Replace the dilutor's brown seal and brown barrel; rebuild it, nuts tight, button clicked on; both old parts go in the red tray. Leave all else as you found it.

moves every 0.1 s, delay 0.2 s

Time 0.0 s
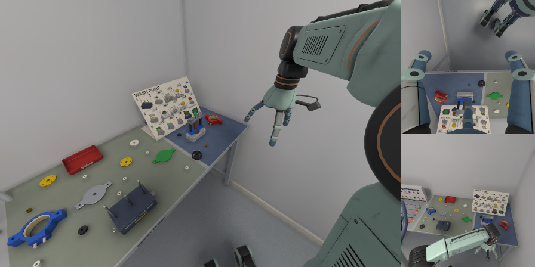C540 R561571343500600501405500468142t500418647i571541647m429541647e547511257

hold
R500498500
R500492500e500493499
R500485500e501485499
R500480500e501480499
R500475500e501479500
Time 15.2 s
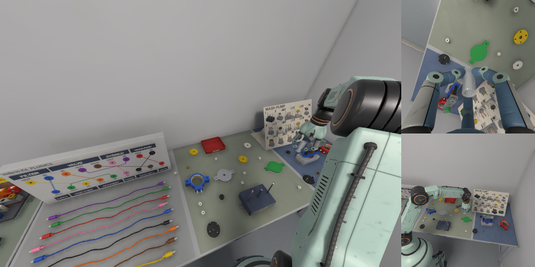C540 R624616362500600500465500594016t500486646i514508646m485508646e576528295

hold
B500497500
B500493500
B500488501
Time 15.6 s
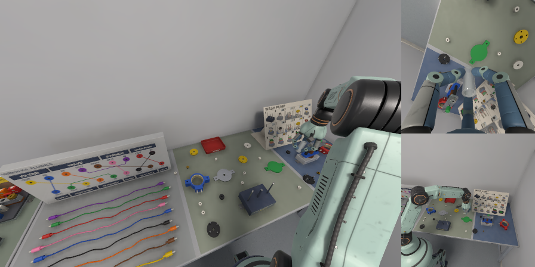C540 R624616362500600500465500594016t500486646i514508646m485508646e576528295

B501484501
B501479502
B501475502
B501472502
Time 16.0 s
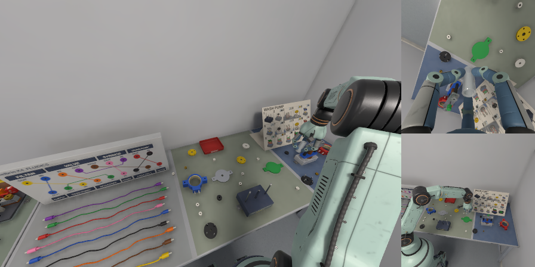C540 R624616362500600500465500594016t500486646i514508646m485508646e576528295

B501469502
B501467502
B501465503
B501464503
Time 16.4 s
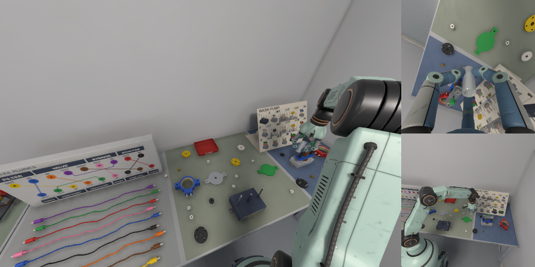C540 R624616362500600500465500594016t500486646i514508646m485508646e576528295

B501463503
B501463502
B501464502
B501465502
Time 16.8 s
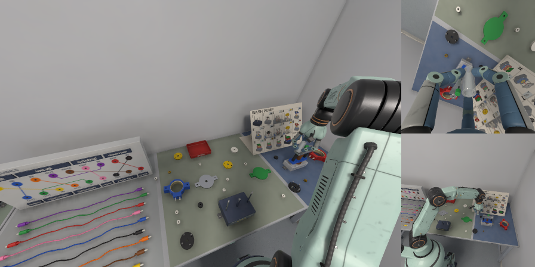C540 R624617362500600500465500594016t500486646i514508646m485508646e577528295

B501467503
B501470503
B500473502
B500477501
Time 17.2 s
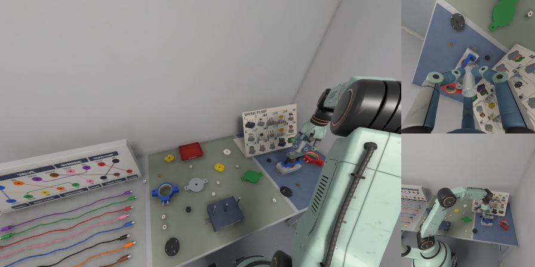C540 R624617362500600500465500594016t500486646i514508646m485508646e575528294

B501481501
B501486501
B500490501
B500495501
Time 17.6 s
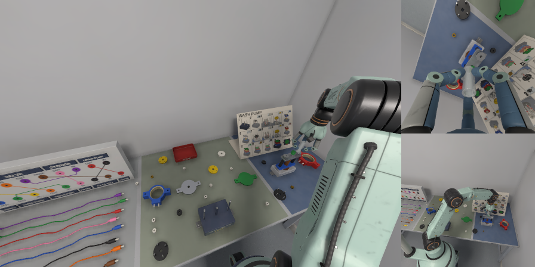C540 R624617362500600500465500594016t500486646i514508646m485508646e575528295

hold
hold
hold
hold
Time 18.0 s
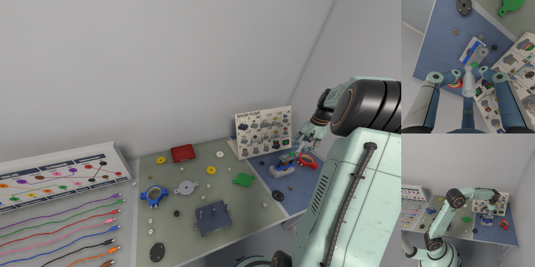C540 R624617362500600500465500594016t500486646i514508646m485508646e575528295

hold
R492498496
R482498493501500499500i487494494
R471508489
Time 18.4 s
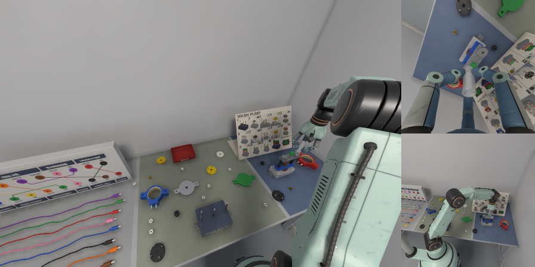C540 R624616362500600500465500594016t500486646i514508646m485508646e576528295

R465521485501501499500
R465531485502501498500
R467536486502501498500
R471540488501501499500
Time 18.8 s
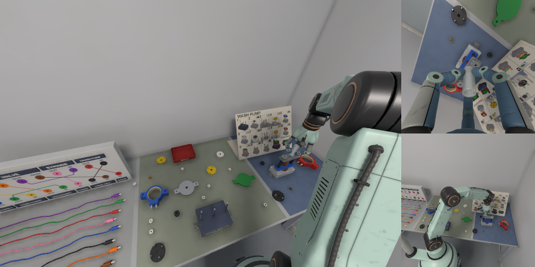C540 R613620358502600502465499594016t500486646i514508646m485508646e569523290

R475542489501501499500
R479546491502501499500
R483548493502501499500
R488548494502501499500
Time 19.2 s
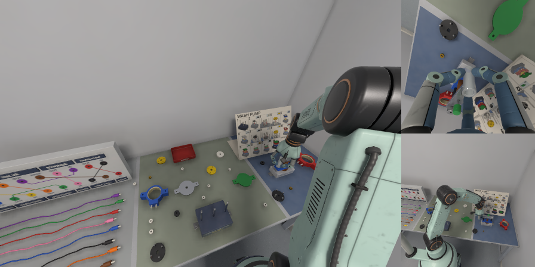C540 R599640352505600505467497594016t500486646i514508646m485508646e564523291

R492545496
R496535498501500499500
R498524499501500499500
R499512499
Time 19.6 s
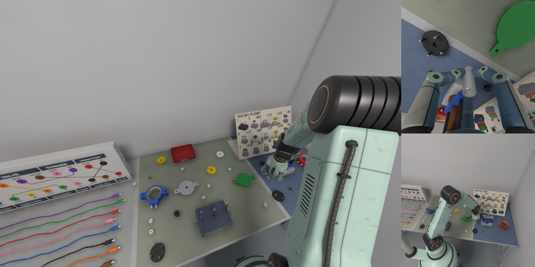C540 R594658350506600507468496595016t500486646i514508646m485508646e566528298

R500504500
hold
hold
hold
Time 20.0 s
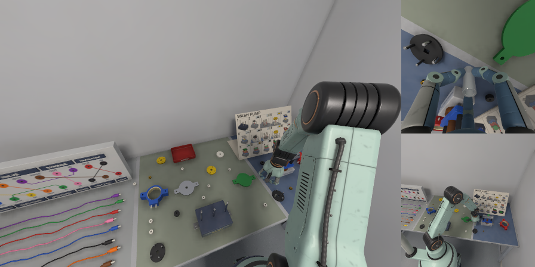C540 R594665350507599507468495595016t500486646i514508646m485508646e567531302

R500501500
R500504500
R500505500500500501500
R500505501
R500505500499500501500
R500499499500500500500
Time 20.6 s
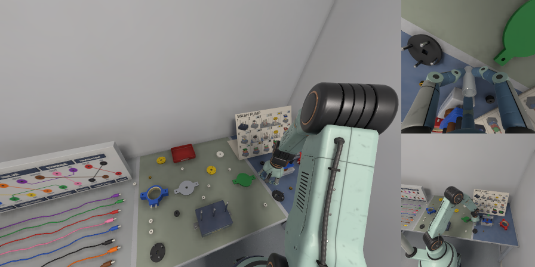C540 R594667350506600507468495595016t500486646i514508646m485508646e567532303

R500499499
hold
hold
hold
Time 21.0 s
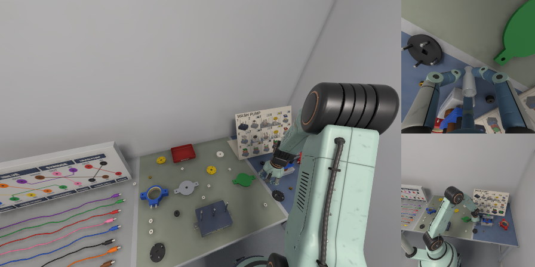C540 R594666350506600508468495595016t500485646i514508646m485508646e567532303

hold
R500500500499500501500t500505498i493497497m507496497
Rt500501500i499500500m501500500
Rt500498500i502501500m498501500
Rt500496500i504502500m497502500
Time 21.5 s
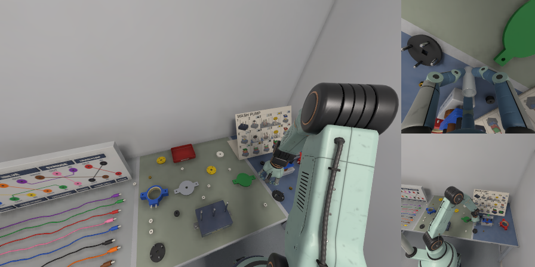C540 R594666350505600507468495595016t500485646i514508646m485508646e568532303

Rt500492500i506504500m494504500
Rt500492500i506504500m494504500
Ri504502500m497502500
Rt500498500
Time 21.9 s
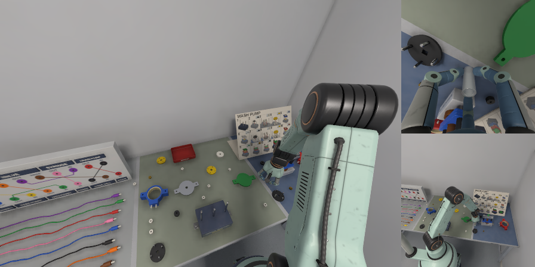C540 R594666350505600507468495595024t500481646i517510647m482510646e568532303

hold
hold
R500486501t500494500i505503500m495503500
R500472501
R501460500
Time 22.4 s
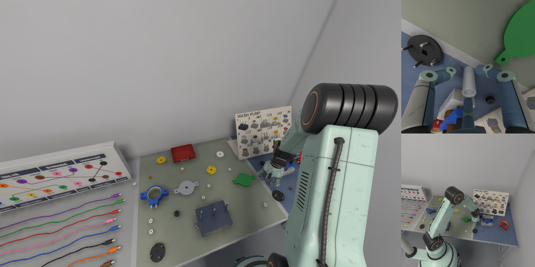C540 R594666350505600507468495595033t500476646i521512647m479512646e568532303

R502454501
R506450504499500501500
R511450507498500502500
R518452512497501502500
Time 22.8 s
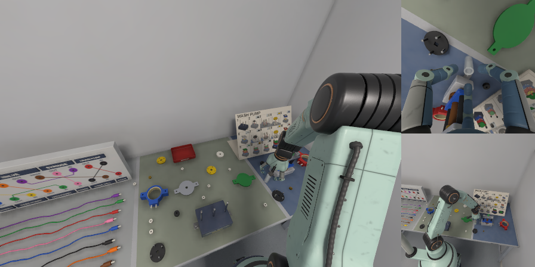C540 R595648350505600507468495595044t500470646i526515647m474515646e563522291

R525456516497501502500
R530462520497500502500
R535467522
R538475524498500501500
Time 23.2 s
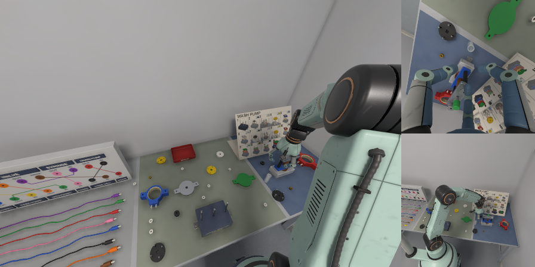C540 R603627355502600503469498595045t500470646i526515647m474515646e566522289

R538482524498500502500
R530495519
R520505512499500500500
R509506506
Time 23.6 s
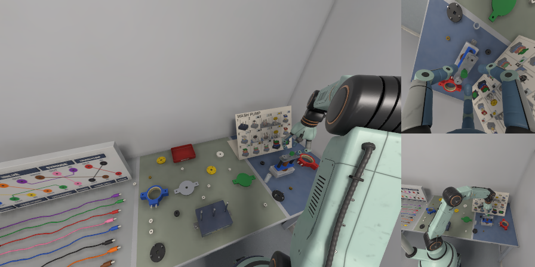C540 R617617364500600500468500595045t500470646i526515647m474515646e573527295

R503502502
hold
hold
R500509500t500505500i496497500m504498500
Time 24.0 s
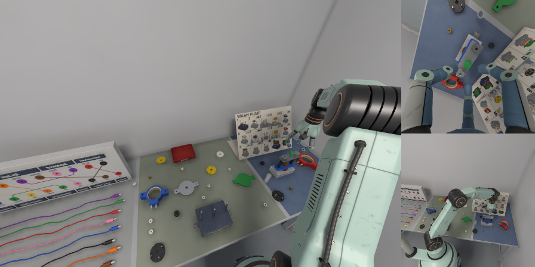C540 R622619367500600499468501595045t500470646i526515647m474515646e577531299

R500517500
R500522499i496498500m504498500
R500522499500501500500t500505500i495498500m504497500
R500520499i495498500m504497500
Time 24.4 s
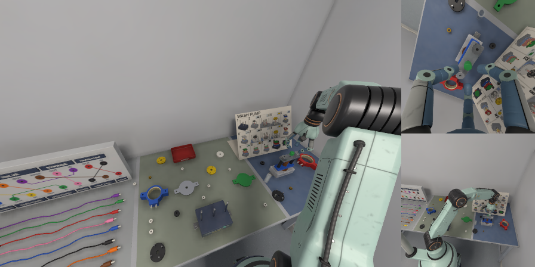C540 R622622367500600499468501595039t500473646i524513647m476514647e577532299

R500516499t500504500i496497500m504497500
R500509500t500505500i495497500m504498500
Ri496497500m504498500
Rt500505500i495497500m504498500
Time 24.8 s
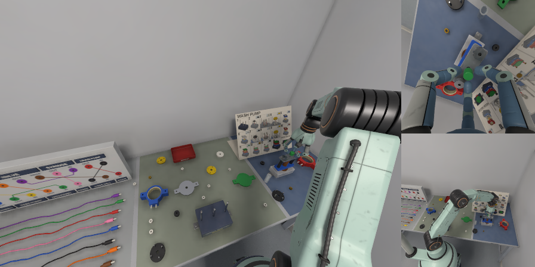C540 R622631367500600499469501595027t500478646i518511647m481511647e578534301

Rt500505500i495497500m504498500
Rt500505500i495497500m504498500
Rt500499500i499500500m504497500
Rt500504498i493496496m506497497
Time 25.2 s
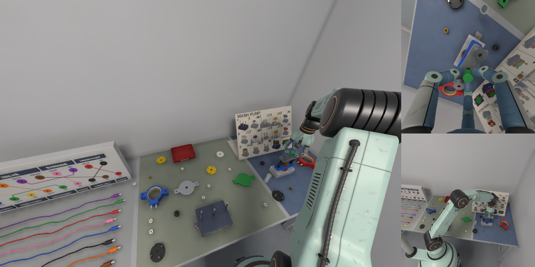C540 R622631367500600499469501595018t500484647i514508647m485509647e578534301

Rt500514493i482489489m516491490
Rt500522488i474485481m524487483
Rt500517491i479488486m519489487
Rm519489488
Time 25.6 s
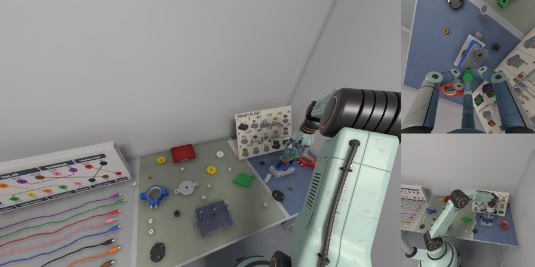C540 R622631367500600499469501595015t500484646i513507647m487507646e578534301

hold
R500498500
R500490500
R500481500
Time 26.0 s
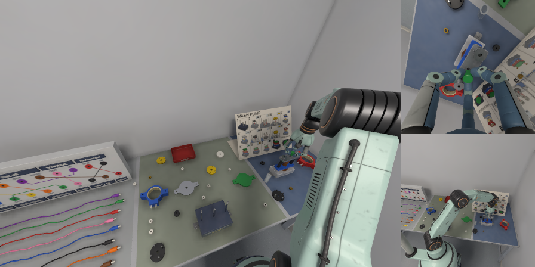C540 R622631367500600499469501595013t500486646i512506646m487508646e578534301

R500477500
R500478500
R500482500
R500484501i479490488m518487488
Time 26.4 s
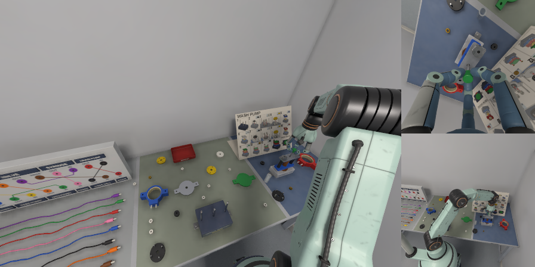C540 R622623367500600499469500595013t500486646i512506646m487508646e577532299

R500486500
R500489500
R500493500
hold
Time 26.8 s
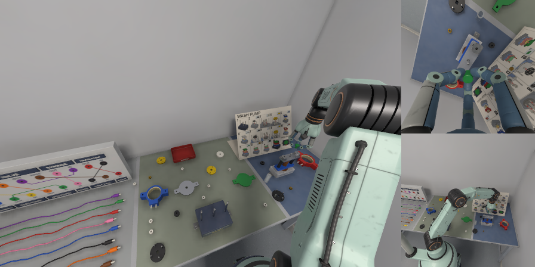C540 R622617367500600499469501595013t500486646i512506646m487507646e576530298

hold
hold
R493503495t500513494i483492490m516490490
R484506488t500510495i486494492m513491492
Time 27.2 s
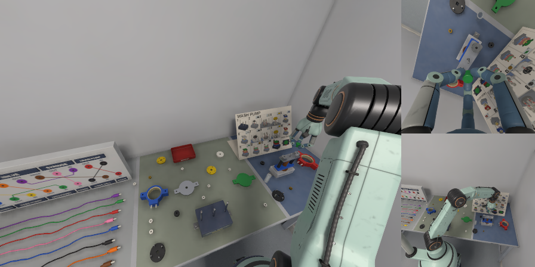C540 R622616367500600499469501595013t500486646i512506646m487507646e576530298

R474514481t500509496i488495493m511492493
R467524477t500508496i489495494m510493494
R465530475
R465533474m511493494
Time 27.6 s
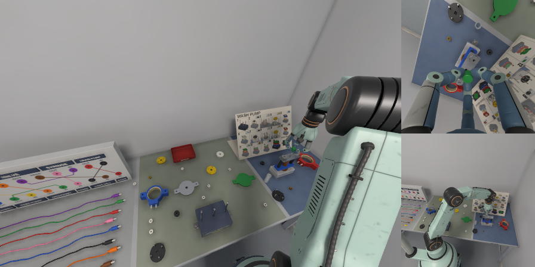C540 R612622360500600500469500595014t500485646i512507646m486507646e570525293

R466535474t500510495i489493494m512493493
R467535476
R468536477t500509496m512494494
R469536477i490494494
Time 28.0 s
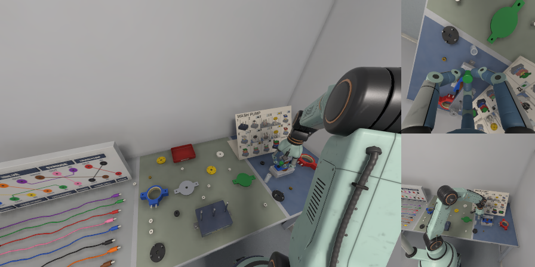C540 R597638349500600500469500595014t500485646i512507646m486507646e564522289

R469538477i490494495
R470539478m511493494
R474540481
R478540484
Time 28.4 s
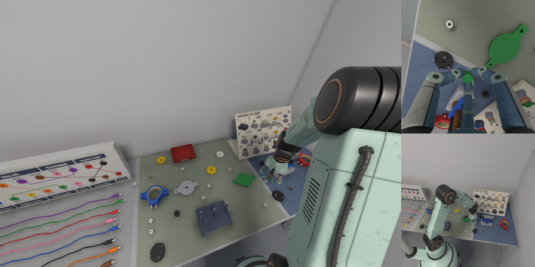C540 R584654339500600499469501595014t500485646i512507646m486508646e561523292

R487532491
R495522497
R499511499t500507497i491496496m509494496
Rt500506498i493497497m507495497
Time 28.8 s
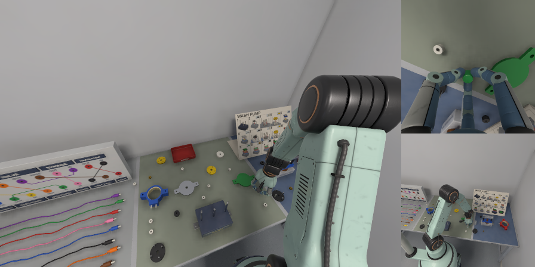C540 R578667334500600499469501595014t500485646i512507647m486508646e561527298

Rt500506497
hold
Rt500505498i495497497m506497497
Rt500502499i498499499m502499499
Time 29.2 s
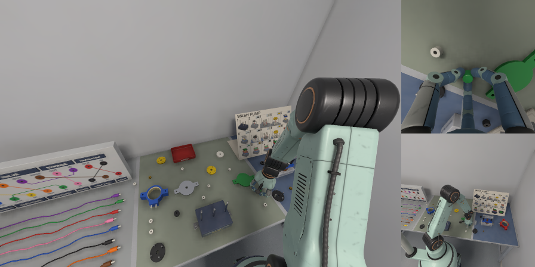C540 R578669334500600499469501595015t500485646i512508647m485508646e562529300

Rt500499500i501500500m499500500
Rt500497500i503502500m497501500
Rt500495500i504502500m496502500
Rt500492500i508504500m493504500
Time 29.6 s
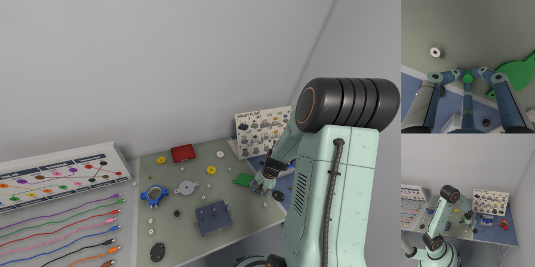C540 R578669334500600499469501595018t500483647i514508647m484508647e562529300

Rt500495500i506503500m496503500
Ri504502500m498502500
hold
hold
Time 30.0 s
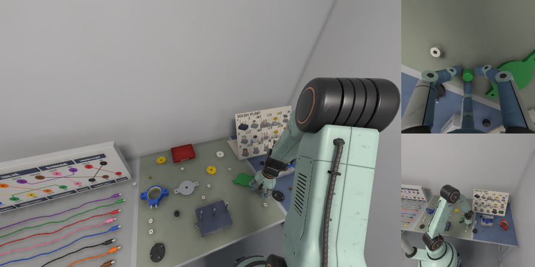C540 R578669334500600499469501595031t500476647i520511647m479511647e562529300

R500488500t500497500i503502500m497502500
R500475500500502500500
R501471500500515500500t500497500
R502473501500531500500
R504474504500541500500
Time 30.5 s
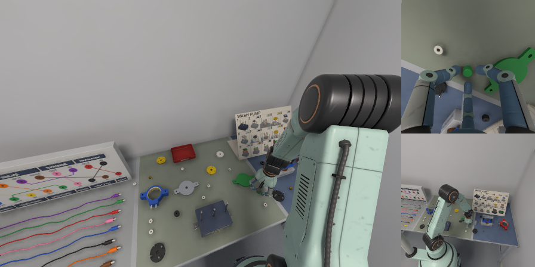C540 R578664334500600500470500596035t500474647i522513647m478513647e560525296

R506473506499548500500
R509474507499550500500
R511475509500551499500
R513477511500551499500
